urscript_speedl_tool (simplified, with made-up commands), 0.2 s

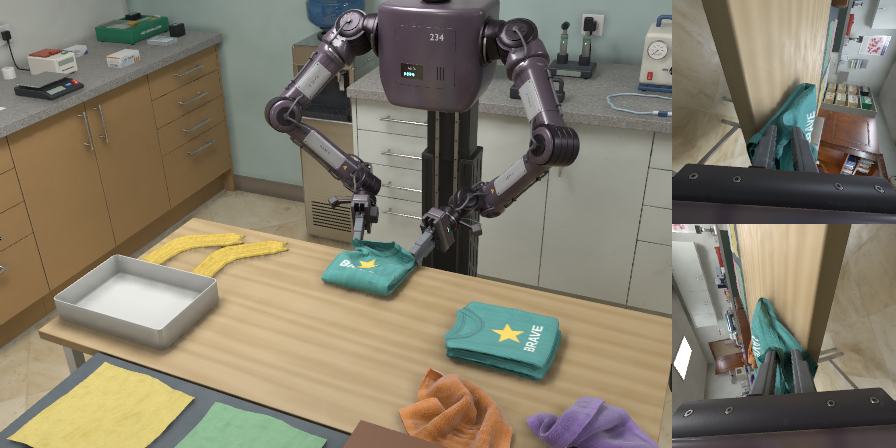R 7 956 1670, -16 36 -92, 6 93 36, 18. L 152 954 1586, -67 36 -65, -26 -93 -25, 18. Base. Camera 985, -2 47 88, 100 5 0

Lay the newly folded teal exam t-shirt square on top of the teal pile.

right: speedl(in_tool([-0.007, 0.014, -0.065, 0.00, 0.00, 0.00]), a=5)
right: rq_move(214)
left: speedl(in_tool([-0.012, -0.014, -0.063, 0.00, 0.00, 0.00]), a=5)
left: rq_move(214)
set_base([0.000, 0.000, 0.00])
